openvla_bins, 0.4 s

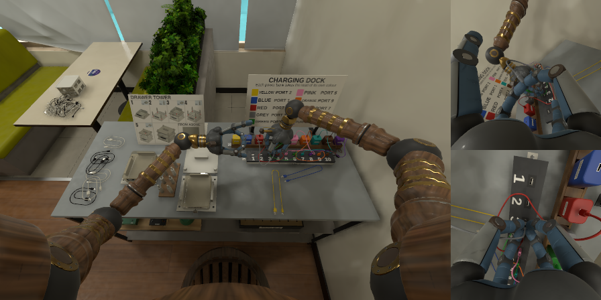R 259 -1 1000, -17 64 75, 59 -54 60, 7, tips 0 -17 178, 13 1 179, 1 10 179, -14 -1 179. L 93 -39 799, 100 0 0, 0 81 -59, 0, tips 0 9 162, 116 0 177, 0 -9 162, -116 0 177. Base. Head 0 54. Camera 885, 0 -58 -81

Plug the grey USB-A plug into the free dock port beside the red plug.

130 131 134 125 125 130 0 128 128 128 128 128 128 128 128 128 128 128 128 128 128 128 128 128 128 0 128 128 128 128 128 128 128 128 128 128 128 128 128 128 128 128 128
